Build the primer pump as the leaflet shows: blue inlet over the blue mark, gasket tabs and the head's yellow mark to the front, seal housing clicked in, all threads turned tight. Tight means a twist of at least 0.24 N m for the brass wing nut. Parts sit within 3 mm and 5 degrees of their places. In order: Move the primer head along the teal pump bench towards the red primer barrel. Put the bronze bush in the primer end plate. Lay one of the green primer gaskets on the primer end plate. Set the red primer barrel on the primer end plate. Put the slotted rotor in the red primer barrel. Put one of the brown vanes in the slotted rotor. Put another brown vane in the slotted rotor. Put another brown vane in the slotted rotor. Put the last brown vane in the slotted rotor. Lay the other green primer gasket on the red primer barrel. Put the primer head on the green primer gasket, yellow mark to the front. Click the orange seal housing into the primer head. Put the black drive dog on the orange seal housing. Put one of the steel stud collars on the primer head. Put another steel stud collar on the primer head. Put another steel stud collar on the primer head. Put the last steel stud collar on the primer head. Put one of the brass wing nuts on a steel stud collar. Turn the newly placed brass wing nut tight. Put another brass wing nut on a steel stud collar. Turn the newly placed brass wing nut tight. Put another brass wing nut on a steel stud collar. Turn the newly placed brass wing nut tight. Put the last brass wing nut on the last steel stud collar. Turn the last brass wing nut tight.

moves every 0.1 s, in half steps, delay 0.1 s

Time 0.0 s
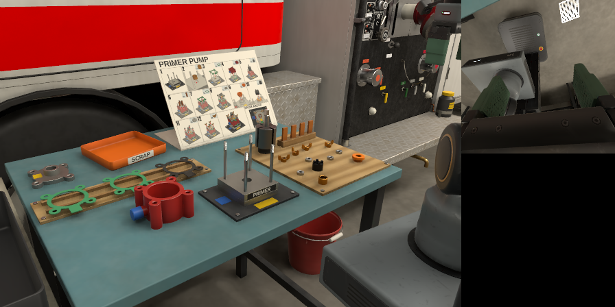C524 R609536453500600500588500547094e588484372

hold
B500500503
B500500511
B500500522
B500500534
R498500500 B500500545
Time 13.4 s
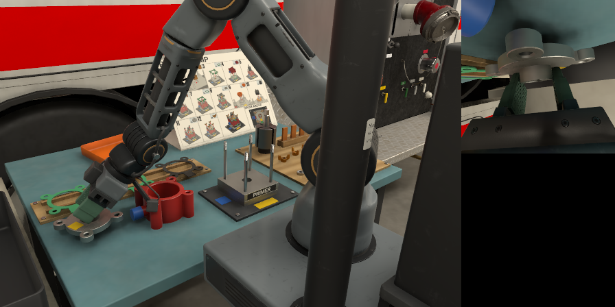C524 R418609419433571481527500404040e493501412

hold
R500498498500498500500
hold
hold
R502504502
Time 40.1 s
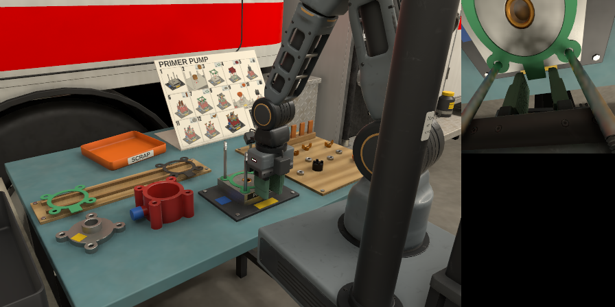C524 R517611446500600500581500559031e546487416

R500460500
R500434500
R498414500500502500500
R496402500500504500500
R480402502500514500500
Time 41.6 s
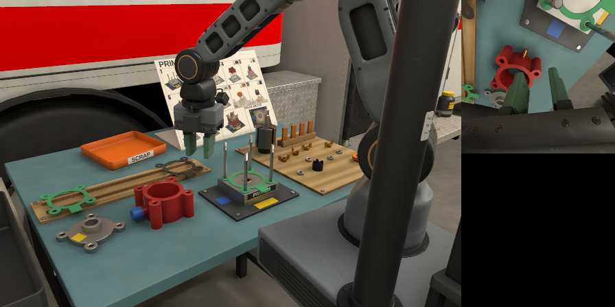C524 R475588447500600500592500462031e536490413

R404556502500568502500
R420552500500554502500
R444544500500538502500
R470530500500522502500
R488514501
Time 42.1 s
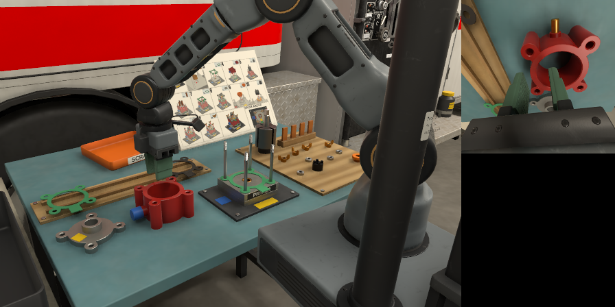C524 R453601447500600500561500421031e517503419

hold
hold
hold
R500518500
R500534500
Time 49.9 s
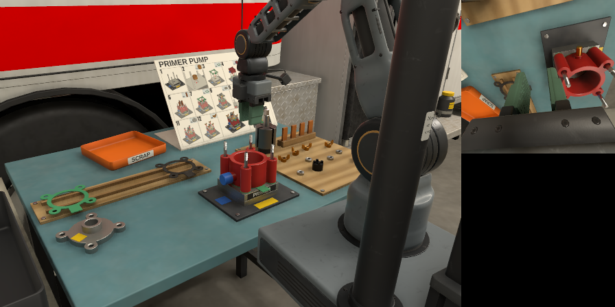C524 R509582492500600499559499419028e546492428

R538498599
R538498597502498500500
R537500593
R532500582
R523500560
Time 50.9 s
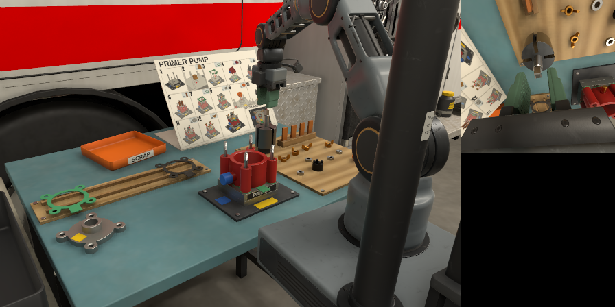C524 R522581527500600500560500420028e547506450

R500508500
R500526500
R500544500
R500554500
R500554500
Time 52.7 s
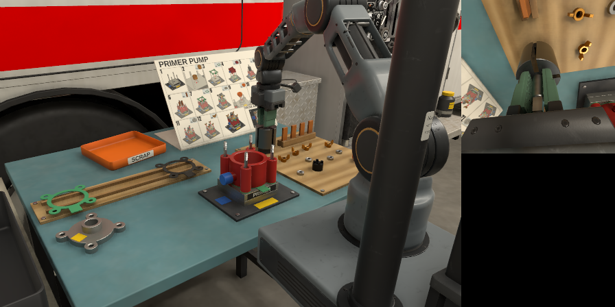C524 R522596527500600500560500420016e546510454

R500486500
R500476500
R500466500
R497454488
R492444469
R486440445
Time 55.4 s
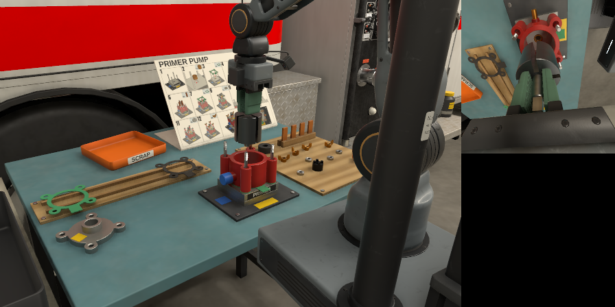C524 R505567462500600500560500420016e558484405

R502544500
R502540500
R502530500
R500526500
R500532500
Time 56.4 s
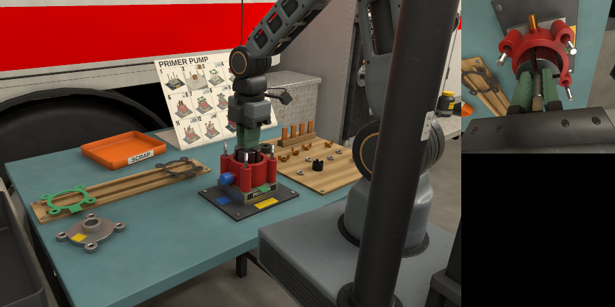C524 R505589462500600500560500420016e550486413

R500520500
R500518500
hold
hold
R502502500500500500510
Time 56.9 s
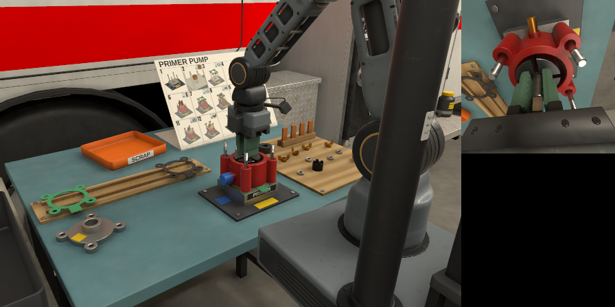C524 R505593462500600500560500420016e548487416

R502502500500500500509
hold
hold
hold
hold
R500496500
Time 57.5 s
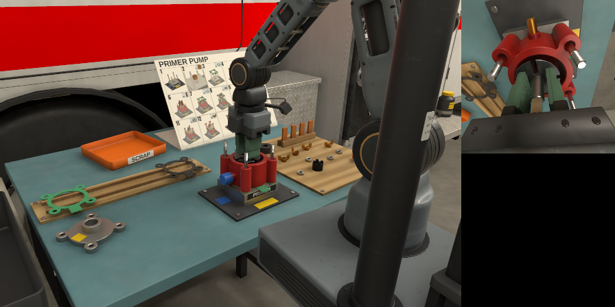C524 R505594462500600500560500420025e548487416

R500478500
R500456500
R500438498
R502434504
R513452533
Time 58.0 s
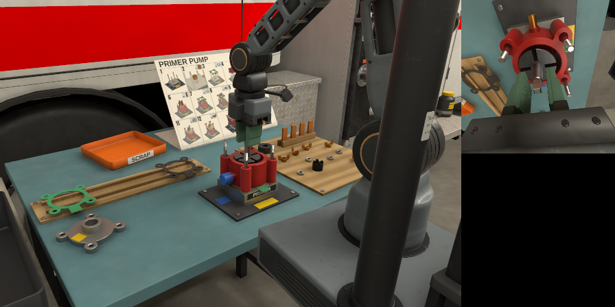C524 R505584462500600500560500420025e551485412

R527480566
R537506589
R542522597
R544530601
R544532601
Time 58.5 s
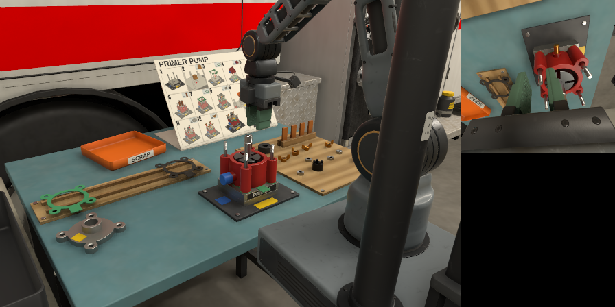C524 R513582481500600499559499420025e551487418

R544532601
R544532601
R542534601
R542534601
R542534601
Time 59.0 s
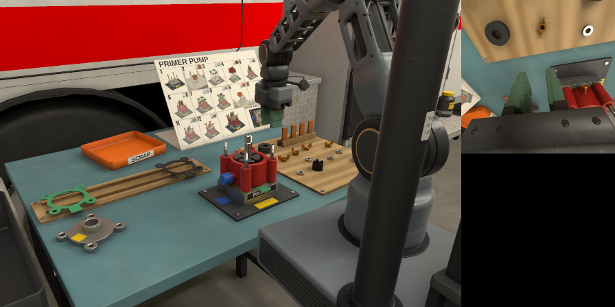C524 R525590507500600499560499420025e549496438

R544532601
R544532601
R540532595
R530526574
R520518551
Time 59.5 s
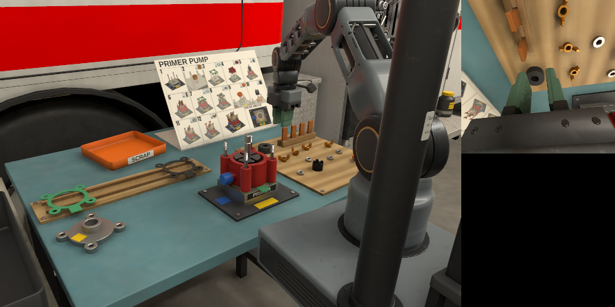C524 R536598533500600499559499420025e551511457

R510508527
hold
R500500500
hold
R500502500500500500494
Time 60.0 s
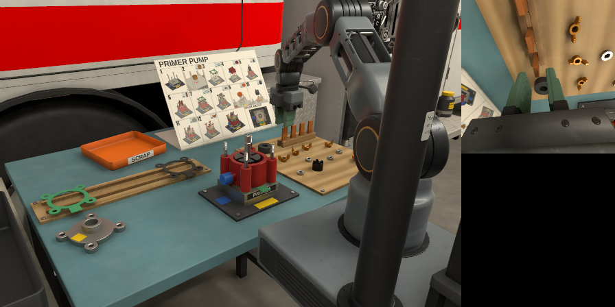C524 R538600538500600500560500420025e552517461

R498510500
R498518500
R498522500
R498520500
R498512500
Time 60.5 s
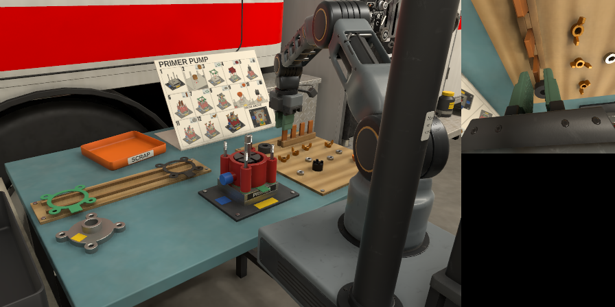C524 R537604538500600499560500420019e552518462

R500504500
hold
hold
R500500500502500500481
hold
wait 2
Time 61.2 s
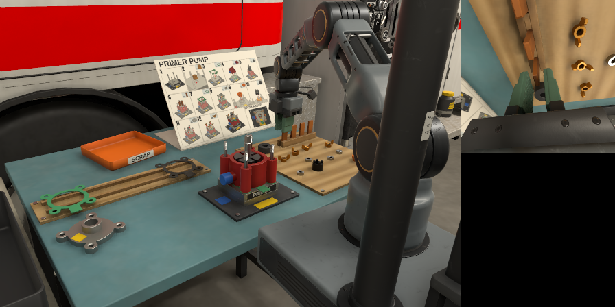C524 R537605538500600500560500420018e551519462

hold
hold
R500486500
R500464500
R495442490
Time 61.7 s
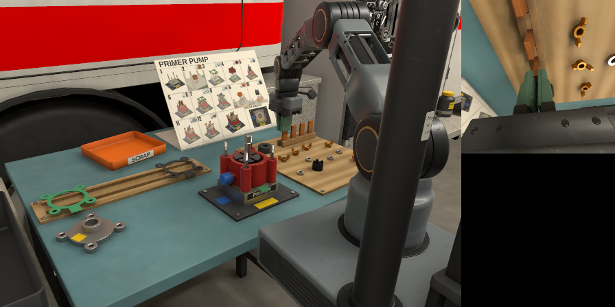C524 R537604538500600500560500420005e551518462

R488430475
R478430454
R469440432
R461452417
R457456411
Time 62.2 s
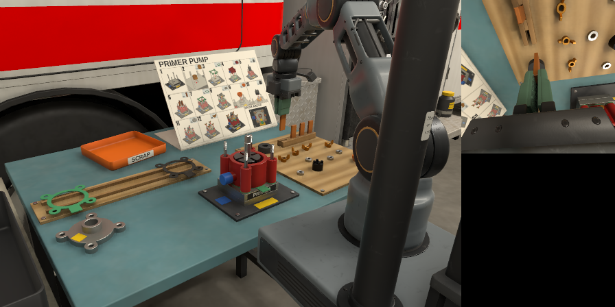C524 R533588529500600501560501420005e551506452

R457458409
R457458409
R457458409
R457458411
R457458409
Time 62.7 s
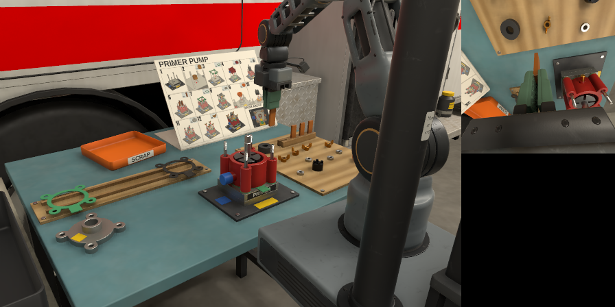C524 R522576505500600501560501420005e550493433

R457458409
R455458409
R455458407
R457462407
R457466407
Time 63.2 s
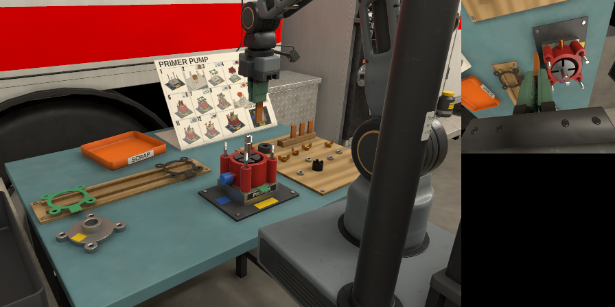C524 R510565482500600501560501420005e553486414

R455482409
R455504411
R464536431
R481570461
R493582489
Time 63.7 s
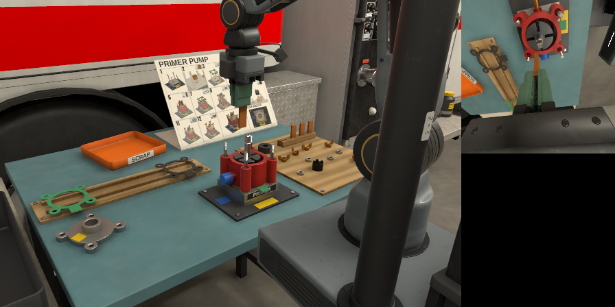C524 R500564459500600501560501420005e557484404

R498568498
R500540500
R502518500
hold
hold
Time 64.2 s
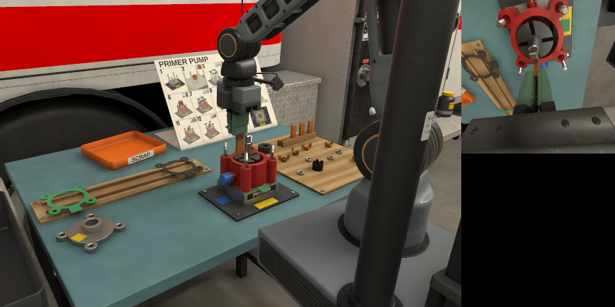C524 R499578457500600501560500420005e552485408

hold
R500504500
R500512500
R500516500498500500500
R500516500
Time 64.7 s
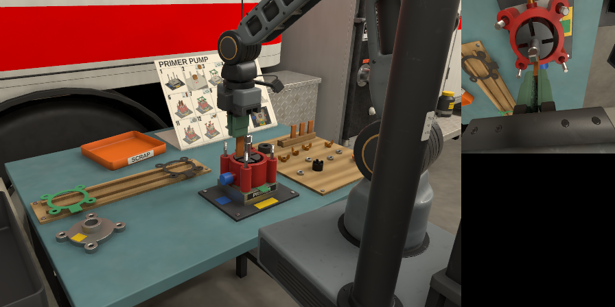C524 R499580457500600501560500420005e552485409

R500520500
R500526500
R500544500
R500556502
R500552502
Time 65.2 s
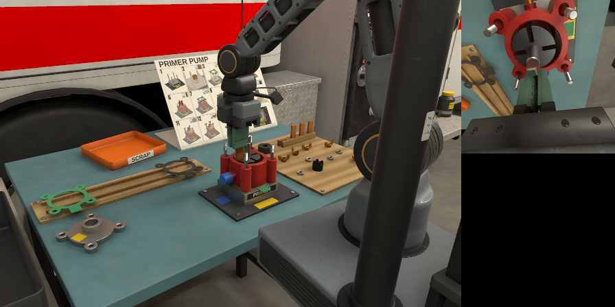C524 R499588457500600500560500420005e549486412

R500538500
R500518500
R500506500
hold
hold
R500500500500500500514
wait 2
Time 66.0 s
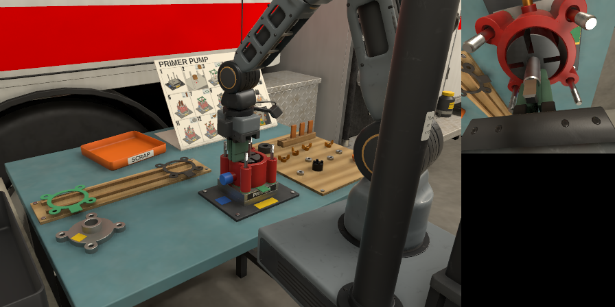C524 R499595458500600500560500420005e545488415

hold
hold
hold
R500488500
R500466500
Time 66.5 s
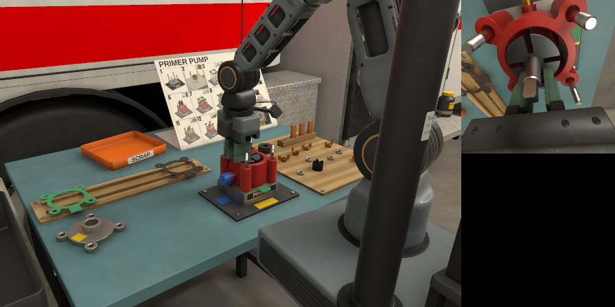C524 R499595458500600500560500420019e545488415

R500442500
R500430500
R509436515
R526454544
R540478571
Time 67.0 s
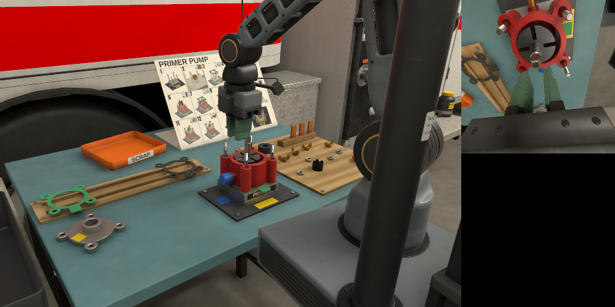C524 R500580460500600500560500420019e551485410

R547500587
R551514590
R553522592
R554524594
R551528592502500500500
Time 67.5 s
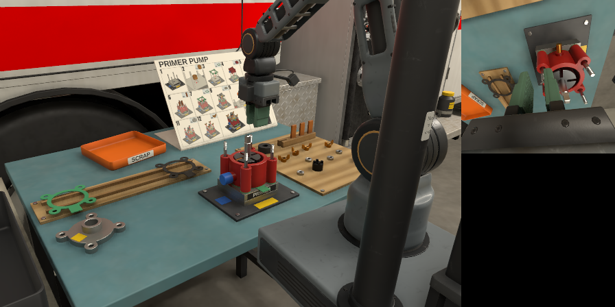C524 R513581482500600499559499420019e551487419

R551530592
R551530592
R551528592
R551528592
R551528592
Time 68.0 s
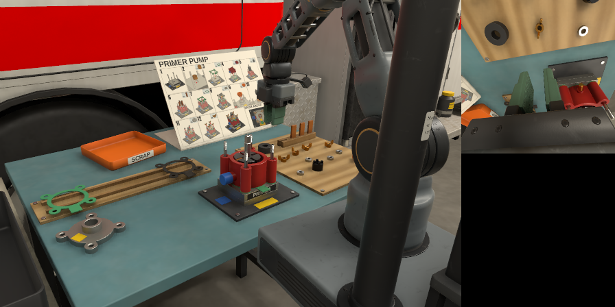C524 R526588506500600499559500420019e550494436

R551530592
R549530590
R549530590
R549528590
R551528590
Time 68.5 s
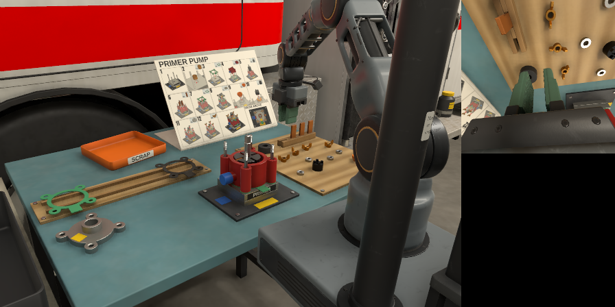C524 R540595530500600499559500420019e553507453

R544526577
R531520558
R517512535
R507506515
R502502504
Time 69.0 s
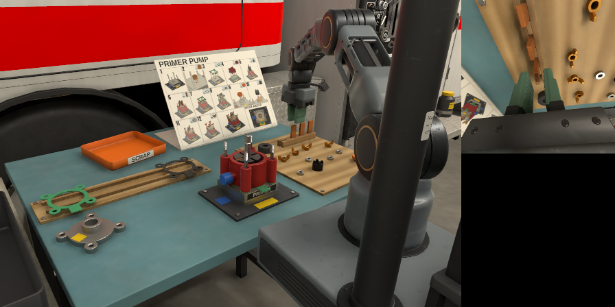C524 R548600545500600500559500420019e556522465

hold
hold
R498510500
R498518502
R498524502
R500520502
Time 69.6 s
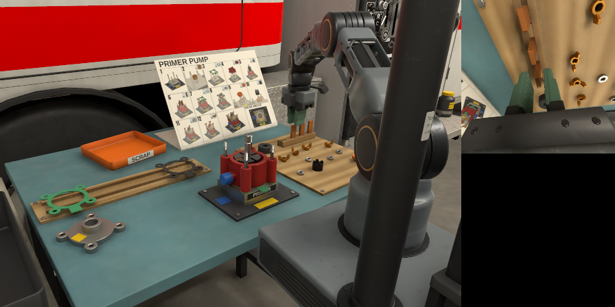C524 R548602546500600500559500420019e556524466

R500512500
hold
hold
R500500500500500500481
hold
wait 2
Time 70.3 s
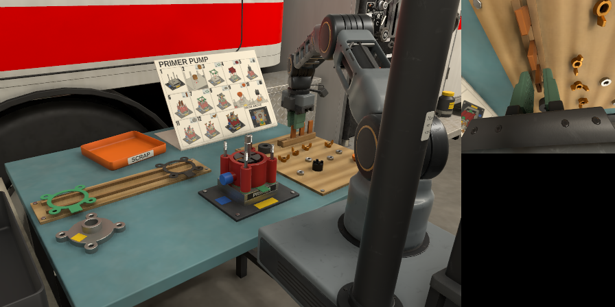C524 R548605546500600500559500420013e556525467

hold
hold
R500496500
R500476500
R498454494
R486442471
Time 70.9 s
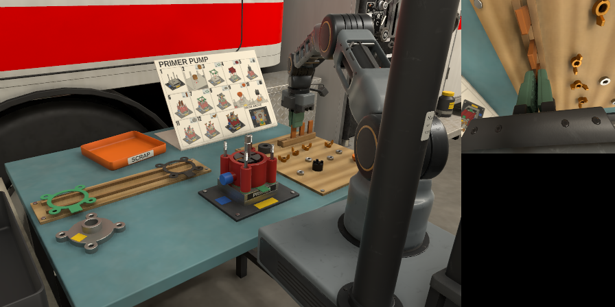C524 R548603546500600500559500420005e556524467

R470442446
R458446423
R453454411
R450460406
R448460406
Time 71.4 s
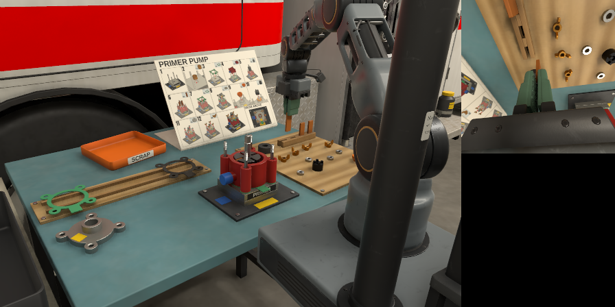C524 R540589531500600501559500420005e554507453

R448460404
R448460404
R450460404
R450460406
R448460406
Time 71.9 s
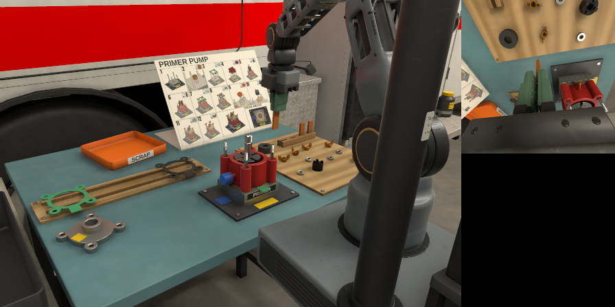C524 R527578506500600501560500420005e552493433

R446460404
R448464404
R448472404
R451496412
R458522423
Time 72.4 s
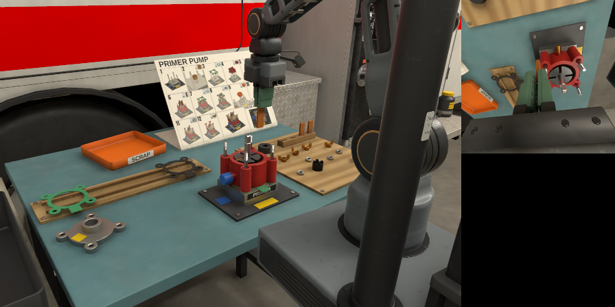C524 R514569481500600501560500420005e554486414

R474540454
R488544481
R498530498
hold
hold
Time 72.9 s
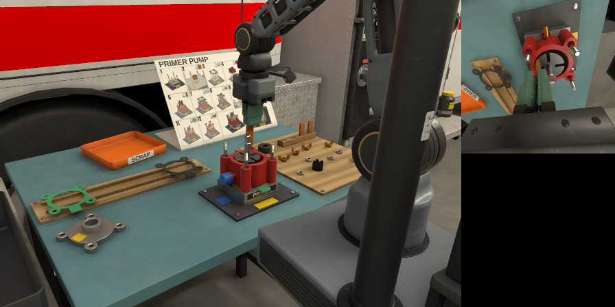C524 R508577470500600500560500420005e553485412

hold
R506504494
R511510485
R514514479
R513512481
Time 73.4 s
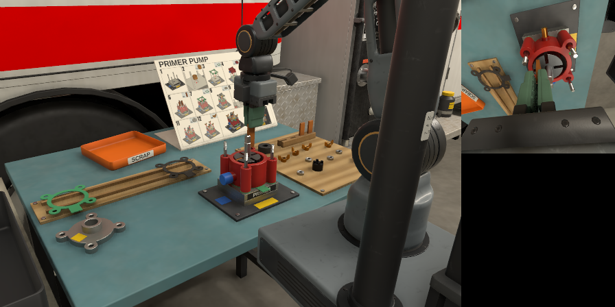C524 R509578469500600500559500420005e554485411

R507512489
R504516496
R500522500
R500528500
R500542500
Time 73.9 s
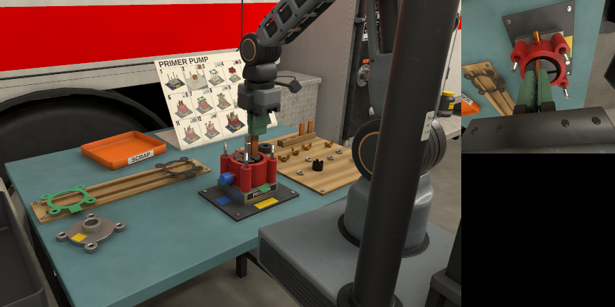C524 R511582466500600500560500420005e554485411

R500556500
R500552502
R500538500
R500520500
hold
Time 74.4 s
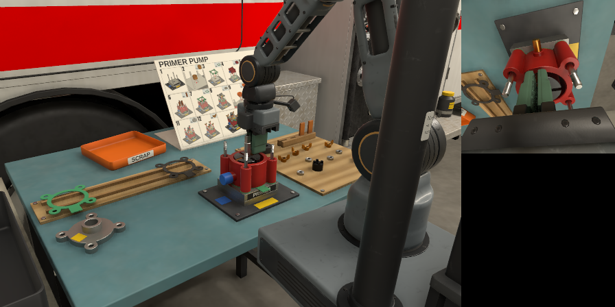C524 R511594466500600500560500420005e549487417

hold
R500500500500500500514
hold
hold
hold
hold
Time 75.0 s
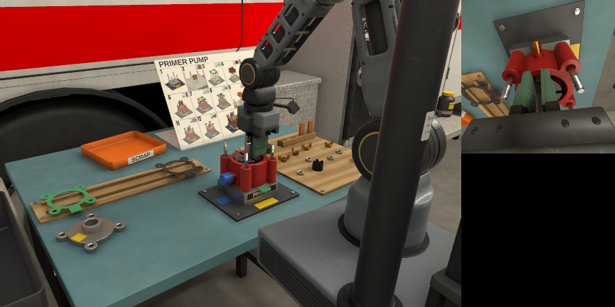C524 R511595466500600500560500420016e549487417

hold
R500496500
R500478500
R500454500
R500434500
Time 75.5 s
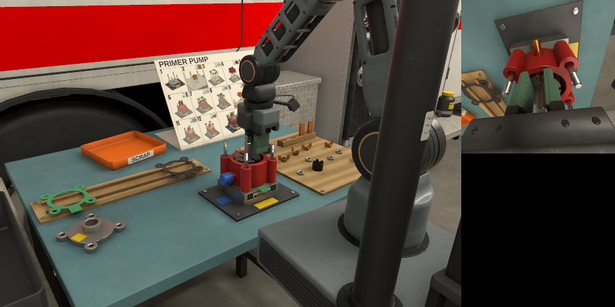C524 R511592466500600500560500420019e550487416

R502430506
R517452533
R533482564
R543506587
R548520595
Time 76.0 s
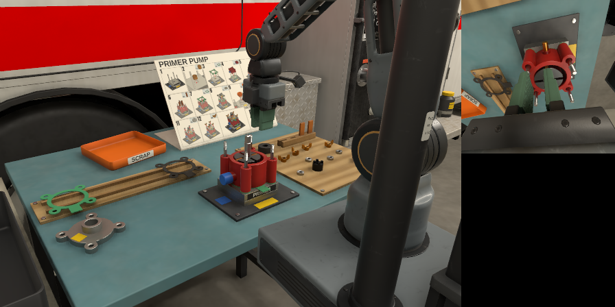C524 R515580475500600500560500420019e554485413

R550526596
R552528598
R550528598
R550528596
R550528596
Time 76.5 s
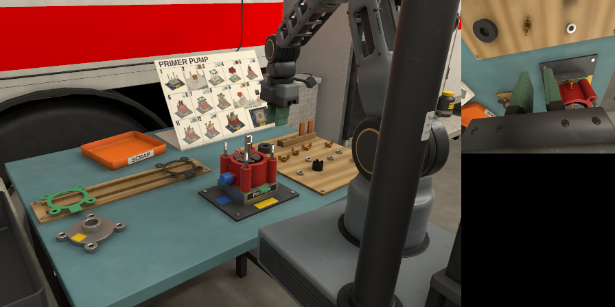C524 R528587500500600499559500420019e552491431

R550526598
R550526598
R550528596
R550528596
R550528598
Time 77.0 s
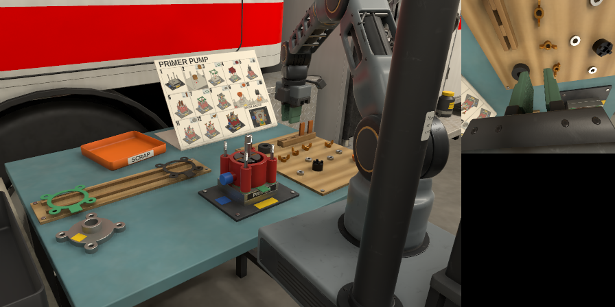C524 R541593526500600499559500420019e554503450

R548528597
R545526591
R536520571
R526514550
R512508525
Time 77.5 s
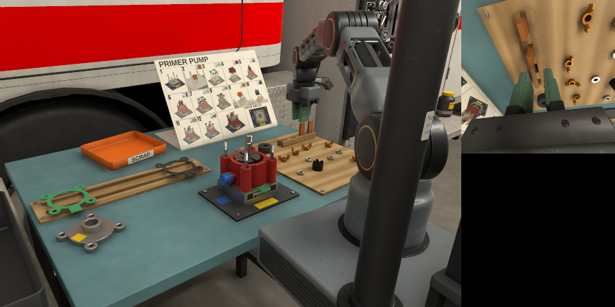C524 R552599547500600499559500420019e558523466

hold
hold
hold
R500510500
R500520502
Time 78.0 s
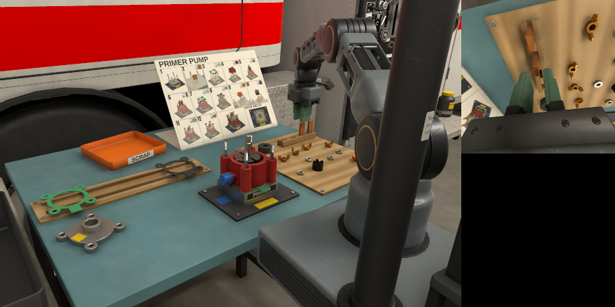C524 R553600550500600500559500420019e559527468

R500524502
R498520502
hold
R500504498
hold
